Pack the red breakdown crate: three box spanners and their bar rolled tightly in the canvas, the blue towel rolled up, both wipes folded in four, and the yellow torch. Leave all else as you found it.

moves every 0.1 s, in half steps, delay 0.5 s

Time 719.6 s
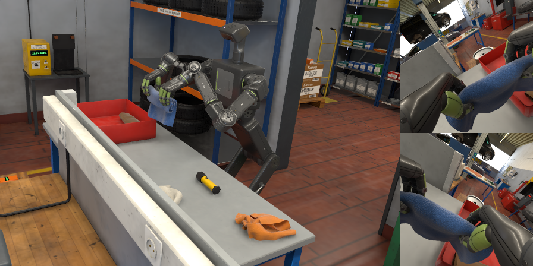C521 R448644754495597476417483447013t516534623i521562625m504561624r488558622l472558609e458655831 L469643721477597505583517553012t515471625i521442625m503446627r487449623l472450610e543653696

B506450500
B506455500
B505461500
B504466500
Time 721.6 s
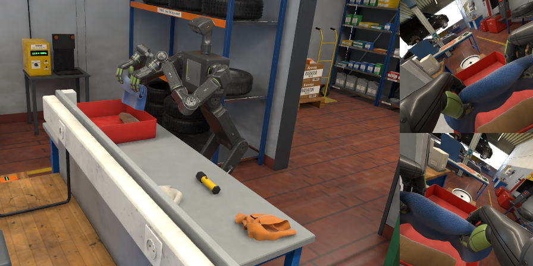C521 R405644804495597476417483447013t516534623i521562625m504561624r488558622l472558609e416655880 L426643771477597505583517553012t515471625i521442625m503446627r487449623l472450610e501653746

hold
R472508481498500504500 L472508481498500504500
R440518461497500505500 L440518461497500505500
R427522454495500507500 L427524454495500507500
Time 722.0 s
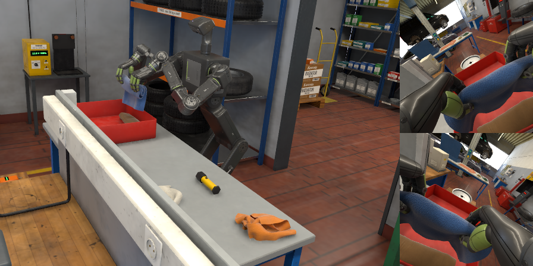C521 R405644804495597476417483447013t516534623i521562625m504561624r488558622l472558609e416655880 L426643771477597505583517553012t515471625i521442625m503446627r487449623l472450610e501653746

R429522454495500507500 L426524457496500508500
R435526458496500508500 L434526461496500508500m501511495
R440528461495500509500 L438528462494500508500
R444532463495500507500 L444532466494500508500t502477492
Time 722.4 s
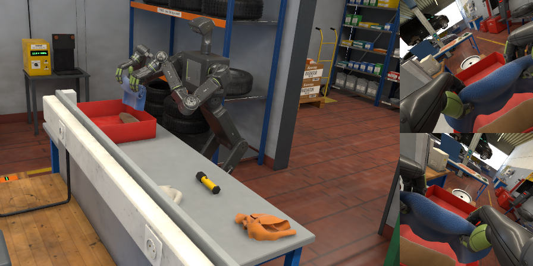C521 R403645802494597475417481447013t516534623i521562625m504561624r488558622l472558609e416656880 L424644769475597505583518553011t515471625i521442625m503446627r487449623l472450610e501653746

R448536468495500507500 L448536468496500508500r500503499l500501500
R453540471 L453540471
R459544474497500505500 L459544474498498504500
R467544478 L465544479r501503499
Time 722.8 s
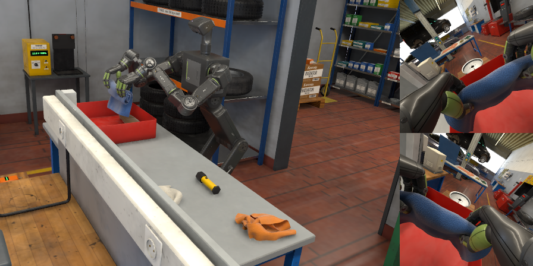C521 R387651792490596473418477448013t516534623i521562625m504561624r488558622l472558609e416656879 L408650759472596503582523552011t515470625i521442625m503446627r487449623l472450610e499654747

R475542482 L475544485t502477493
R486538489502500499500 L484538490500500500500
R493538495503500495500 L492536494502500496500e497502505
R503534500504500492500 L501534502505500493500e497500503
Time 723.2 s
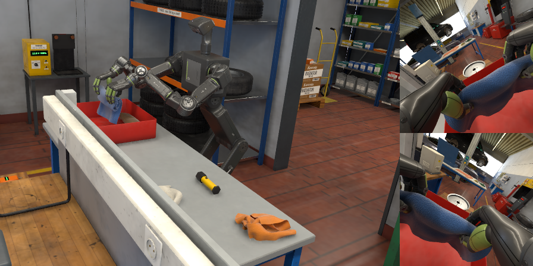C521 R375659784487595471419473448013t516534623i521563625m504561624r488558622l472558609e418658876 L396658752468595500581527551011t515470625i521442625m502447627r487450623l472451610e497656750

R509530505507500489500 L511530507507500489500
R516528510510500487500 L517528512509500485500
R520526512510500484500 L520526512512500483500
R523524515510502481500 L521524514513500481500
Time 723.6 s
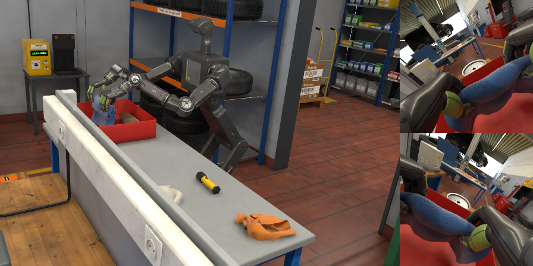C521 R369669780486595471419472448013t516534623i521563625m504561624r488558622l472558609e420660874 L389668748468595500581528552011t515470625i521442625m502447627r487450623l472451610e496658753

R524522517512500480500 L523522515512500480500
R523522515513500481500 L524522517512498480500t502476492
R523522515513500481500e497488493 L524522514512498480500
R523522515512500480500i499489497 L524522514512500480500
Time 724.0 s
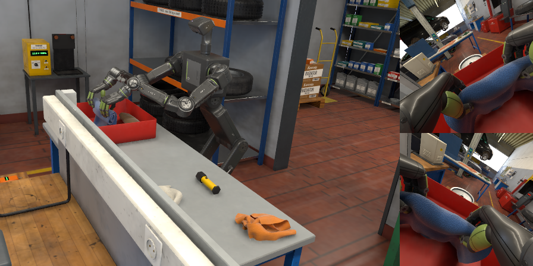C521 R370677781494597476417482447013t516534623i521562625m504561624r488558622l472558609e420660873 L391676749475597504583519552011t515470625i521442625m502447627r487450623l472451610e496658753

R520520515512500480500t501516495 L521520514513500481500
R520520512513500481500 L519520513512500483500
R519518510512500483500m501496499 L519518510510500481500
R518518509512500483500r500498500l500499500 L518516509510500481500
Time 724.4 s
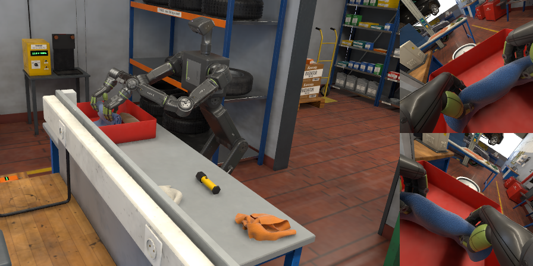C521 R375683784508598484416498446013t516533623i521562625m504561624r488558622l472558609e421660872 L396682752490598514584501554011t515471625i521443625m502447627r487450623l472451610e495658754

R516516510510500484500 L515516509510500484500
R513516510510500484500t501517494i500489497 L513516510509500485500
R512516508510500484500 L512516508510500484500
R511514507510500487500t501518494 L512514506510500484500
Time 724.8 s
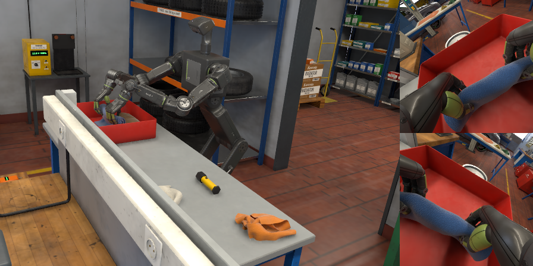C521 R380688788522597493417516447013t516533624i521561625m504560624r488557622l472558609e421659871 L401687755503597523583485553011t515471625i521443625m502447627r487450623l472451610e493658755

R511512507510500487500m500496499 L512512506509500485500
R508506504r500498499l500499500 L508506506
R505500503
Rt501519494
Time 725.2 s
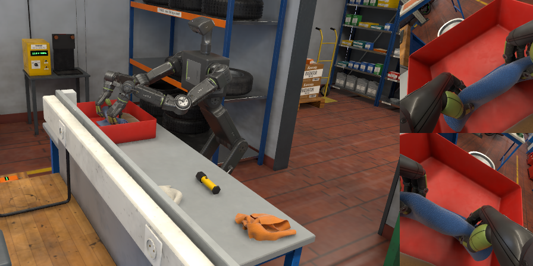C521 R383692790533594500419528449013t516532624i521561625m504560624r487557622l472558609e421658868 L404691757514594529581472552011t515471625i521443625m502448627r487450623l472451610e491657757

Rr500498500
Rm500496499 L503498500502500499500
Ri499489497
Rl500499500
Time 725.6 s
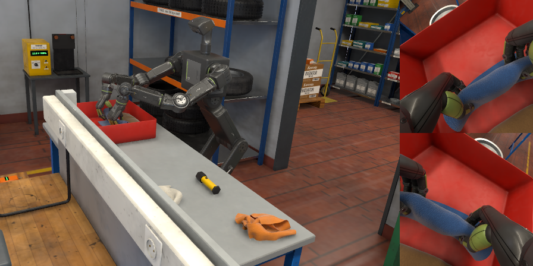C521 R385695791543590507423540451013t516532624i521560625m504559624r487557622l472557609e422656865 L406694758524590536577460549011t515471625i521443625m502448627r487451623l472451610e489655759

R500498500500500497500r500498499 L500498500
R499502498503500495500t501520494i499488496m500495499r500497499 L499502498502500496500
R496504498505500493500 L497506497505500493500
R495506497504500492500t501520493 L495506497506500492500
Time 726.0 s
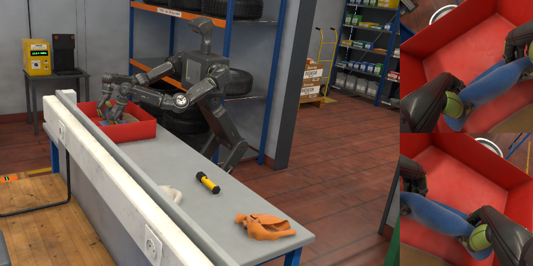C521 R386695791543590507423540451012t516532624i521560626m504559624r487556622l472557609e422656865 L406694759524590536577460549011t515471625i521443625m502448627r487451623l472451610e489655759

R497506497503500495500t501520493i500488496l500499500 L495504497503500495500t502476493m503509496
R499500498r501497499 Lt501481495i500506498m502504497r500499499l500496500
R500496500498500504500t501518494i500489496 L500496500497500503500t500491498i500500499m501496498r500492499l500491500
R500496500497500505500t500513496i500493497m500498499r501500500l500502500 L502494499497500505500t500495499i500497500m500493499r501492500l500490500
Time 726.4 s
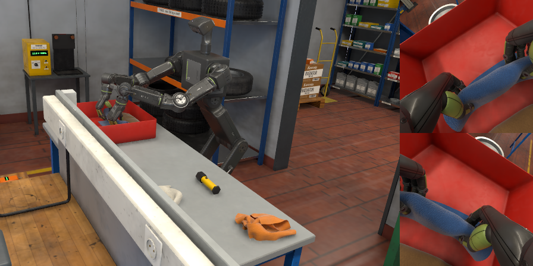C521 R385696791544589508423542452012t516532624i521560626m504559625r487556622l472556609e422655864 L406695758526589537577458549011t515471625i521443625m502448627r487451623l472451610e488654759

R500498500497500505500t499503499i500500499m500503500r500506500l500507500 L502496499497500505500t500498499i500495500m501491498r501491499l500488500
R500496500497500505500t499499499i500503499m500504500r500507499l501508500 L500498500497500505500t500498499m501494498r501490499l500493500
R498496501497500505500t499496500i499505500m500507500r500508499l500508500 L498498501497500505500t500500498i500495499m501493498r500488498l500493500
R498496501r500509499l500507500 L500496500497498505500m500494499l500495500
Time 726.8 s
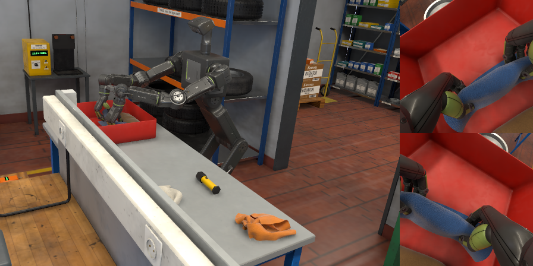C521 R384697790548587510425546453012t516532625i521560626m504558625r487555622l472555609e422652860 L405696758529587539575454547011t515471625i521443625m504447627r487450623l472450610e485651761

R500496500498500504500t499495500i500505500m500507500r500508500l500508500 L500496500t500503499i500494500m500493500r500495500l500493500
R499496498497500505500t499496499i500504499m500504500r500505500 L499496498498500504500t500504500m500498501r500499501
R499496498497500505500t499494499i500507499m500504500r500504500l500506500 L499496498497502505500t500507500i500494500m500498501r500498501l500494500
R499496498497500505500l500504500 L499496498495500507500i500498500
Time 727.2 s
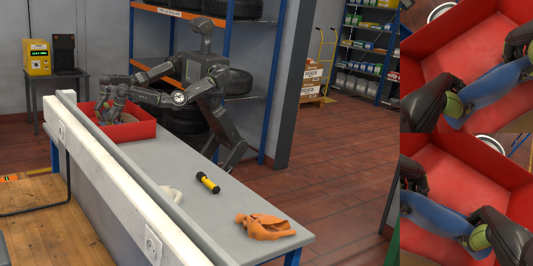C521 R383697789544589508423542451017t516530625i521563626m504562625r487560622l472561609e422654862 L404696757526589537577458548020t515471625i521436626m504437625r488439622l472437610e486653761

R499496498495500507500t500496500i500504500m500504500r500505500l500506500 L499496498495500507500t500505501i500497500m500496500r500496500l500494500
R496496498495500507500l500504500 L496494498497500505500m500497500
R495494497495500507500t501496501i500503501m500505500r500505500l500505500 L495494497496500508500t500504501i500496500m500495500r500495500l500495500
R493492495494500508500m500504500 L492494496495500509500t500503500
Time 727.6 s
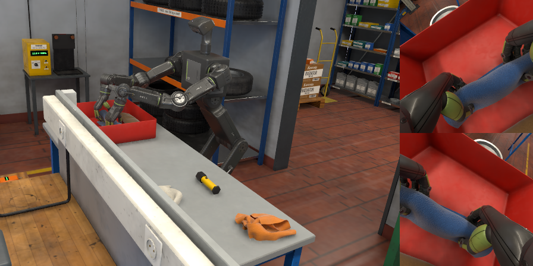C521 R383697789541591506422539451029t515525625i521569626m504569625r487569621l472570609e422655863 L403696757523591535578461550029t515474624i521430625m504429625r488430621l472430610e487654760

R492494496495500509500t500495500i500505500m500506500r500505500l500505500 L493496495495500507500t500505500i500495500m500495500r500494500l500495500
R492494496495500509500 L493494495495500507500
R493496495495500507500t500495500i500505500m500505500r500506500l500505500 L493494495495500509500t500506500i500495500m500495500r500494500l500495500
R491496495494500508500r500504500l500504500 L492494494495500509500t500504500
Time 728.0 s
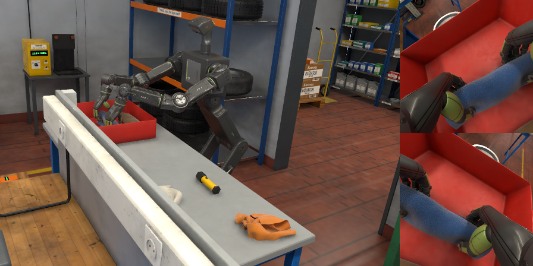C521 R381696788537593503420534450038t514520624i521574625m504573625r487574621l472576609e422656864 L402695756519593532579466551039t515480624i521426625m504427625r488427621l472424610e488655759

R491494495495500509500i500502500 L489494493495500509500r500498500
R491496495495500509500 L489496493495500509500
R491496492495500509500 L491498495495500509500
R488496492495500509500 L489496493493500511500
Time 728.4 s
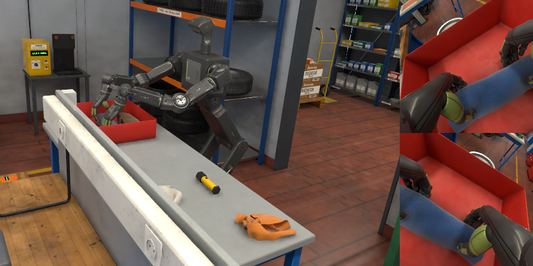C521 R379695787531595499419526448049t515515624i521579625m504579625r487579621l472581609e422657865 L400695754514595529581473552048t515485625i521421625m504422625r488421621l472419610e489655759

R488496492493500511500 L489496493493500511500m500499500l500499500
R489496493492500509500 L489498493495500509500
R492498496494500508500 L492498494495500507500
R496498498 L496498498
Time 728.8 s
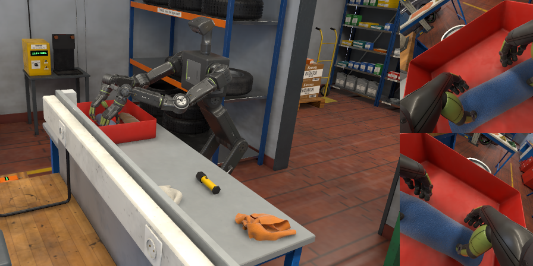C521 R377695785526596496417520447055t515512625i521582626m504582625r487583621l472585609e422658866 L397694753508596525583480552055t515488625i521418625m504418625r488417621l472416610e489656759

hold
L501496502
hold
hold
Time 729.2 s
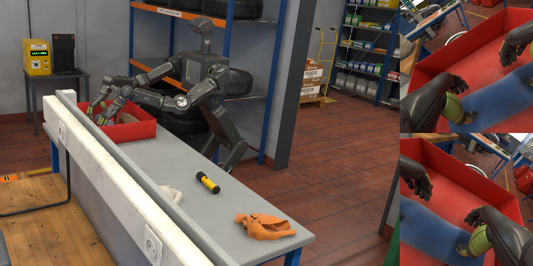C521 R373695783518598491416511447055t515512625i521582625m504582625r487583621l472585609e422658866 L394694750500598520584489553056t515489625i521418625m504418625r488417621l472415610e490657758

R504478502497500505500 L504478502498498507500
R505458503495500509500 L507460502493498511500
R509448508493500511500 L511450504492500512500e515498480
R512446508492500512500 L512446508493502511500
R516446510493500511500 L514444511493500511500
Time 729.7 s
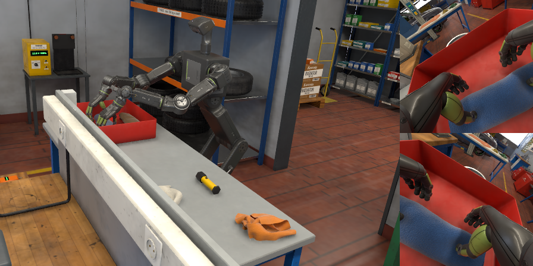C521 R372695782517598490416508446055t515512625i521582625m504582625r487583621l472585609e422659866 L393694750499598519584491553056t515489625i521418625m504417625r488417621l472415610e490657759

R517442512493500511500t500499500i500501500m500501500e490494519 L517442512493500511500i500499500r500499500
R521440514493500511500e489494522 L524440514493500511500
R524436517493500511500 L527436514493500511500
R528434519493500511500 L528436519493500511500
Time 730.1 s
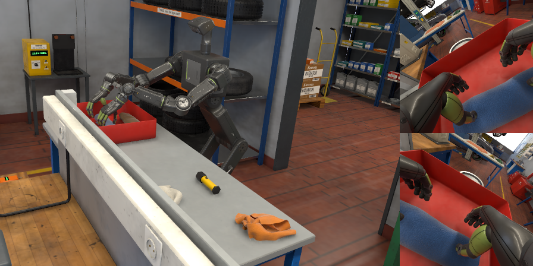C521 R373688783511598486416502446055t515512625i521582625m504582625r487583621l472585609e421659869 L394687750492599515584498554056t515489625i521418625m504417625r488417621l472415610e493658756

R528434519493500511500r500501500l500501500 L528436519493500511500t500501500
R528436519493500511500 L528436519495500509500
R527440517494500508500 L527440514495500509500
R519462510 L516462510
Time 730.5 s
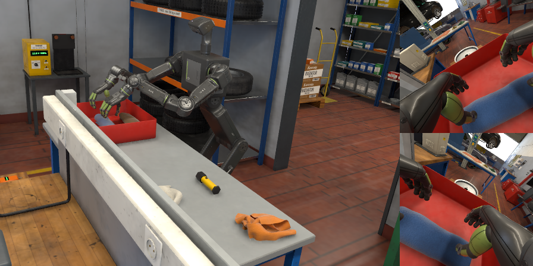C521 R376676785502598481416492446056t515511625i521582625m504582625r487583621l472585609e419659874 L397675752484598510584508554056t515489625i521418625m504417625r488417621l472415610e496658752

L507486505
R501500502500500500500
hold
R501498502
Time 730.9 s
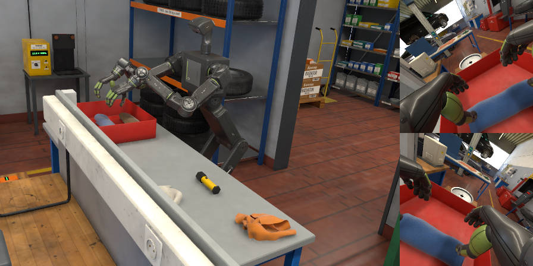C521 R382662789494597476417481447057t515511625i521583625m504583625r487583621l472586609e418658878 L402661756476597505583518553057t515489625i521417625m504417625r488417621l472415610e499656749

B500503500
B500508500
B500513500
B500518500
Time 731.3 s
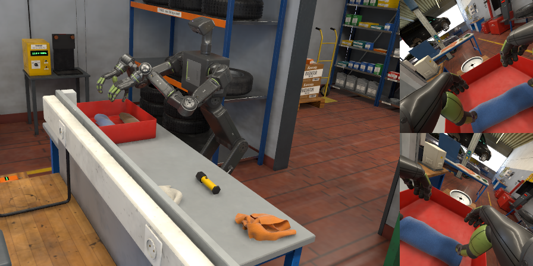C521 R384657790492596474417479448057t515511625i521583625m504583625r487583621l472586609e417658879 L404656757473596503582521553057t515489625i521417625m504417625r488417621l472415610e499656748

B500524500
B499529500
B499533500
B500538500
